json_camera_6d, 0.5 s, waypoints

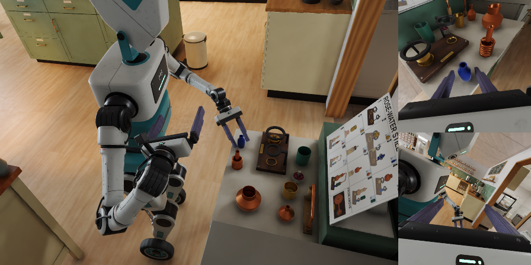R -57 -51 870, 21 -65 73, 91 -16 -39, 128. L 204 47 1393, 43 90 -4, -86 40 -31, 62. Base. Camera 1050, -8 -71 -70
{"right": {"position": [-0.057, -0.051, 0.870], "rotation": [-0.369, -0.746, -0.554, 0.906, -0.158, -0.392], "gripper": 0.128}, "left": {"position": [0.204, 0.047, 1.393], "rotation": [0.262, -0.174, -0.949, -0.862, 0.400, -0.311], "gripper": 0.062}, "base": [0.000, 0.000, 0.000]}

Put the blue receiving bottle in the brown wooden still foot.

{"right": {"position": [-0.057, -0.051, 0.870], "rotation": [-0.369, -0.747, -0.553, 0.906, -0.156, -0.394], "gripper": 0.128}, "left": {"position": [0.204, 0.043, 1.388], "rotation": [0.262, -0.174, -0.949, -0.862, 0.400, -0.312], "gripper": 0.000}, "base": [0.000, 0.000, 0.000]}
